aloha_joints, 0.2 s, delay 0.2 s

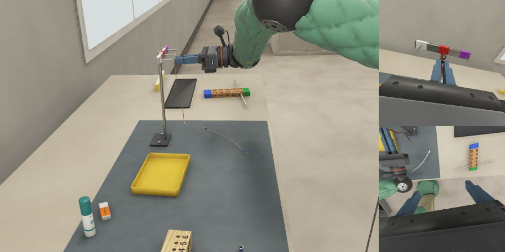R joints -4 122 28 108 -52 99 -149, 570 -474 471, 0 0 -100, 0 -100 0, 110. L joints 116 -1 -112 105 -156 86 116, 760 -298 282, 99 -15 -7, -15 -99 0, 6. Torso joints 585. Camera 767 906 590, -2 -91 -41, -100 4 -4
[2.033, -0.026, -1.947, 1.832, -2.714, 1.501, 2.028, 0.06, -0.065, 2.134, 0.492, 1.886, -0.907, 1.728, -2.609, 1.00, 0.585]

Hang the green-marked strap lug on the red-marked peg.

[2.030, -0.029, -1.958, 1.793, -2.720, 1.464, 2.021, 0.00, -0.064, 2.135, 0.493, 1.885, -0.906, 1.729, -2.609, 1.00, 0.584]
